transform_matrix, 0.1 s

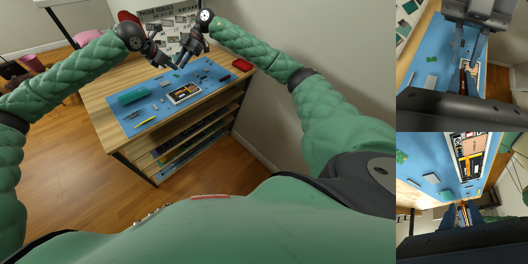R 763 -83 152, -31 68 -67, -91 -42 0, 30. L 748 -50 154, 28 -61 -74, -91 -41 0, 12. Base. Camera 133 -18 506, 53 -13 -83, -24 -97 0
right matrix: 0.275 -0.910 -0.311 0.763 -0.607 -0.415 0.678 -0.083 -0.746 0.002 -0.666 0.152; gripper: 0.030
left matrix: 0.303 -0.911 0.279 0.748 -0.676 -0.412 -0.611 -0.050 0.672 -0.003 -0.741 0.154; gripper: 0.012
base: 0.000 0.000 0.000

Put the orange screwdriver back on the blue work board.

right matrix: 0.275 -0.910 -0.311 0.760 -0.607 -0.415 0.678 -0.075 -0.746 0.002 -0.666 0.146
left matrix: 0.304 -0.910 0.281 0.748 -0.675 -0.414 -0.611 -0.050 0.672 -0.003 -0.740 0.155; gripper: 0.000
